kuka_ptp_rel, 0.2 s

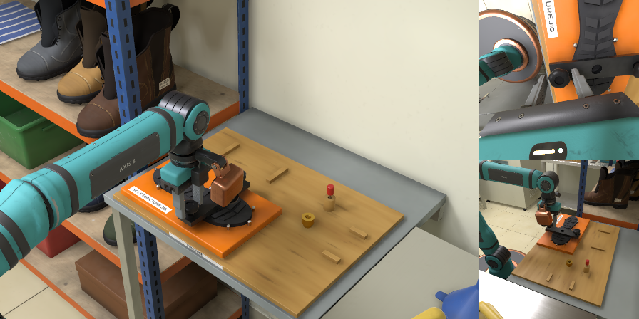R joints -18 -20 114 0 86 92, 434 124 84, 0 0 -100, 96 28 0, 48. Camera -135 -809 981, 49 65 -58, 79 -61 -1

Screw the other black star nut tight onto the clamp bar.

PTP_REL {A1 0.02, A2 0.02, A3 -0.03, A4 0.04, A5 0.03, A6 -24.06}
